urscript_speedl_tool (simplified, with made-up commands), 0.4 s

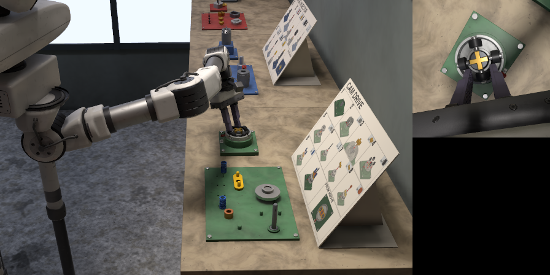R 80 790 1500, 22 95 -22, -70 0 -72, 29. Base. Camera 1734, 0 49 87, 100 1 0

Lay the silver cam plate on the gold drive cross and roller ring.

speedl(in_tool([0.009, 0.000, -0.028, 0.00, 0.00, 0.00]), a=5)
rq_move(172)
set_base([0.000, 0.000, 0.000])
